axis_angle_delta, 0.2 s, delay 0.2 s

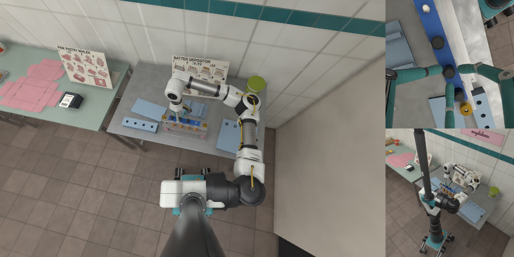R 452 82 220, 0 0 -100, -47 89 0, 29, tips 0 -21 199, 18 11 199, -18 10 199. Base. Head 0 69. Camera 38 -4 1094, 36 0 -93, 0 -100 0

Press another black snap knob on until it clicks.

position: 0.1 0.1 0.4; rotation: 0.14 -0.99 0.00 0.5; gripper: 2.8; thumb: 0.0 0.0 0.0; index: 0.0 0.0 0.0; middle: 0.0 0.0 0.0
base: 0.0 0.0 0.0
